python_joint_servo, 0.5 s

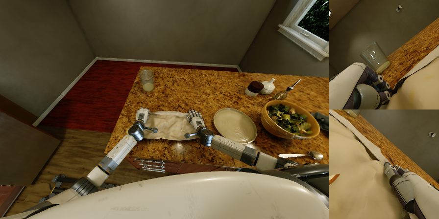R joints 3 47 -47 101 -29 -43 87, 488 -276 876, 35 -3 -94, 93 -8 35, 30, tips 56 104 74, 27 145 96, 4 153 102, -18 145 98, -40 123 85. L joints 13 15 -44 86 -42 -28 68, 595 39 935, 57 -14 -81, -78 20 -59, 0, tips 20 -46 124, 24 -55 127, 6 -41 122, -10 -43 56, -22 -42 51. Torso joints 894. Base. Head -9 53. Camera 122 -11 1597, 59 -10 -80, -16 -99 0
right.servo_j([0.053, 0.819, -0.814, 1.754, -0.501, -0.747, 1.512])
right.gripper.move(0.030)
right.move_thumb(0.056, 0.104, 0.074)
right.move_index(0.027, 0.145, 0.096)
right.move_middle(0.004, 0.153, 0.102)
right.move_ring(-0.018, 0.145, 0.098)
right.move_little(-0.040, 0.123, 0.085)
left.servo_j([0.231, 0.268, -0.762, 1.497, -0.738, -0.495, 1.178])
left.gripper.move(0.000)
left.move_thumb(0.020, -0.046, 0.124)
left.move_index(0.024, -0.055, 0.127)
left.move_middle(0.006, -0.041, 0.122)
left.move_ring(-0.010, -0.043, 0.056)
left.move_little(-0.022, -0.042, 0.051)
torso.move(0.894)
base.move(0.000, 0.000, 0.000)
head.move(-0.159, 0.926)

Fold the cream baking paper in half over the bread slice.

right.servo_j([0.044, 0.794, -0.807, 1.713, -0.548, -0.722, 1.537])
right.move_thumb(0.055, 0.104, 0.074)
right.move_index(0.028, 0.144, 0.096)
left.servo_j([0.232, 0.265, -0.763, 1.487, -0.739, -0.491, 1.180])
left.move_thumb(0.017, -0.064, 0.117)
left.move_index(0.021, -0.040, 0.122)
left.move_middle(0.005, -0.038, 0.121)
left.move_ring(-0.010, -0.044, 0.056)
left.move_little(-0.021, -0.041, 0.051)
head.move(-0.161, 0.926)
